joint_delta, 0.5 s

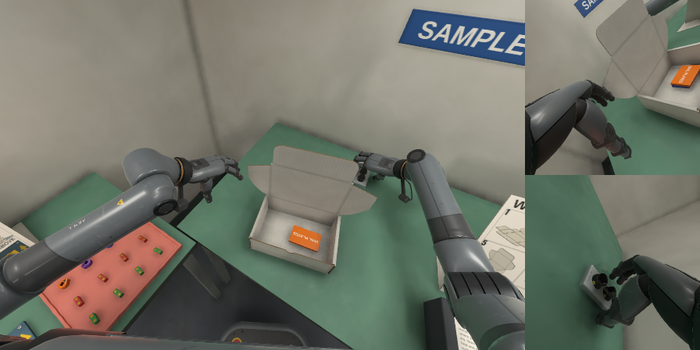R joints 23 33 -1 68 75 -52 -87, 691 -370 27, 50 -4 -86, 47 85 23, 70, tips 17 4 124, 27 90 125, 6 90 124, -16 90 121. L joints 5 59 -25 136 47 -51 10, 489 133 166, 15 -15 -98, -69 69 -22, 90, tips 17 7 124, 28 -100 125, 6 -100 125, -17 -100 121. Torso joints 677. Base. Head 3 50. Camera 138 4 648, 64 3 -77, 5 -100 0

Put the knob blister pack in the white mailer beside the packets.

R501500500498501500499488t500507499i499495500m500493500r500494500 L500500500500500500500499t500500500i500500500m500500500r500500500 B500500500
